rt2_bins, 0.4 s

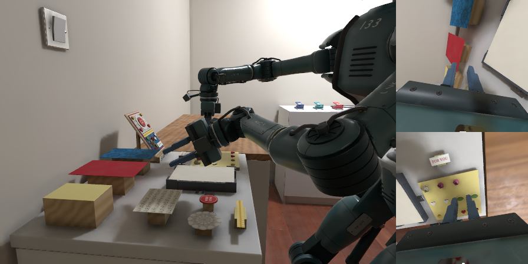R 500 -251 96, 0 0 -100, 1 -100 0, 21. L 572 65 96, 89 -1 -45, -45 0 -89, 26. Base. Camera 426 710 291, 11 -97 -19, -99 -12 0

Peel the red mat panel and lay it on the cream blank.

0 128 128 128 128 128 128 207 163 133 116 128 132 127 195 128 128 128
